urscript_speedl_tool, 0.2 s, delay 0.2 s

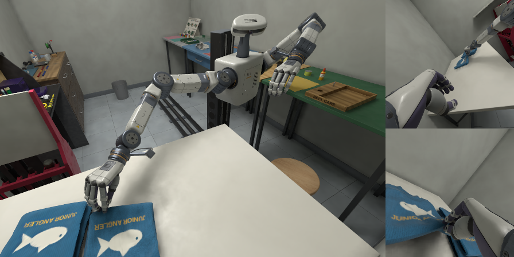R -290 495 306, -17 78 -60, -22 -62 -75, 0, tips 15 36 125, 24 47 125, 4 46 125, -12 47 122, -28 49 109. L 310 326 682, -29 91 -31, 62 42 66, 22, tips 15 -28 124, 21 -66 125, 4 -65 125, -13 -67 121, -28 -68 109. Base. Camera 1362, -3 58 81, 100 5 0

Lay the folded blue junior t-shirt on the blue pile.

speedl(in_tool([-0.011, 0.022, -0.012, -0.05, -0.03, 0.02]), a=5) # right
rq_move(255) # right
set_thumb([0.000, 0.000, 0.000]) # right
set_index([0.000, 0.000, 0.000]) # right
set_middle([0.000, 0.000, 0.000]) # right
set_ring([0.000, 0.000, 0.000]) # right
set_little([0.000, 0.000, 0.000]) # right
speedl(in_tool([0.000, 0.000, 0.000, 0.00, 0.00, 0.00]), a=5) # left
rq_move(194) # left
set_thumb([0.000, 0.000, 0.000]) # left
set_index([0.000, 0.000, 0.000]) # left
set_middle([0.000, 0.000, 0.000]) # left
set_ring([0.000, 0.000, 0.000]) # left
set_little([0.000, 0.000, 0.000]) # left
set_base([0.000, 0.000, 0.00])
